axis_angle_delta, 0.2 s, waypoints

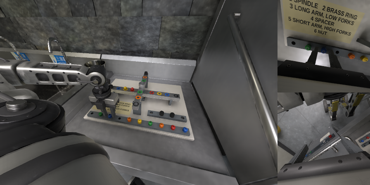R 210 -280 297, 0 0 -100, 0 100 0, 110. L 238 356 52, 0 0 -100, 47 -88 0, 35. Base. Head 40 38. Camera 106 56 415, 60 51 -62, 64 -77 0

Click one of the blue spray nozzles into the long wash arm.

right position: 0.0 0.0 0.0
left position: 0.0 0.0 -0.8; rotation: 0.29 -0.95 -0.11 0.1
base: 0.0 0.0 0.0
head: -0.1 0.0
